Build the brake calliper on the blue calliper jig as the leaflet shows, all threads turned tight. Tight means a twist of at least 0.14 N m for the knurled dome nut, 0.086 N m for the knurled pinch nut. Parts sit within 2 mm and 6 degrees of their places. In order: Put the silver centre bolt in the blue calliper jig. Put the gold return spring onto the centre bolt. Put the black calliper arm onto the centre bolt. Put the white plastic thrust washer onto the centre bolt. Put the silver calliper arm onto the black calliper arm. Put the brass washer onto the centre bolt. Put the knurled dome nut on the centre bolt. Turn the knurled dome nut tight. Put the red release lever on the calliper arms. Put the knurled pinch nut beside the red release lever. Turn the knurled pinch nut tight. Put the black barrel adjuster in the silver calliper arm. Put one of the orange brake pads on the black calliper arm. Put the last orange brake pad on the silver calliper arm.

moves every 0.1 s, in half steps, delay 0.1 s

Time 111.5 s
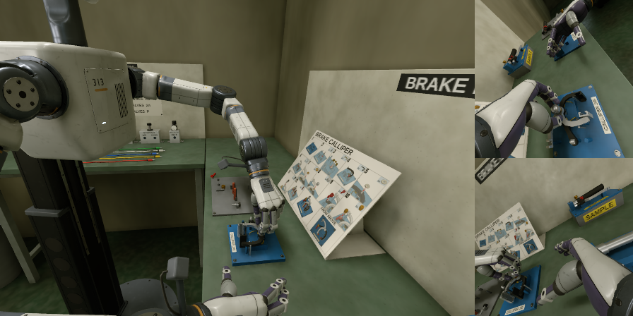C522 R509597327524536590597500474096t515488623i521606624m504606625r487607622l472604602e392576290 L518601373500600500455500589022t515472624i524435625m506434626r490460565l478460559e484526469

L502498500500422500500l501500500
L502500500500406500500
L500500498500394500500
L498500496500386500500e490540425
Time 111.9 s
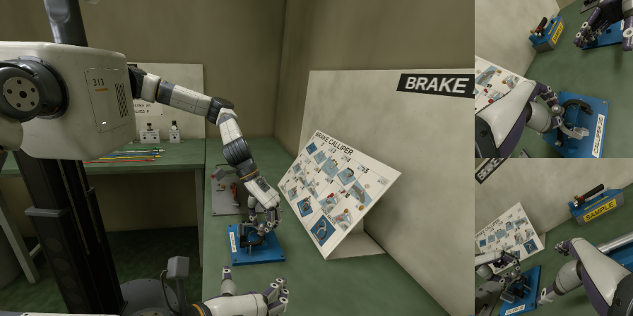C522 R509597327524536590597500474096t515488623i521606624m504606625r487607622l472604602e392576290 L518601373499600500414500551022t515472624i524435625m506434626r490460566l479460559e481537468

L500500496502384500500
L500500496502384500500e486524391
L500502498502384500500t500495500i499504501m500506500
L500502498504384500500e479500381
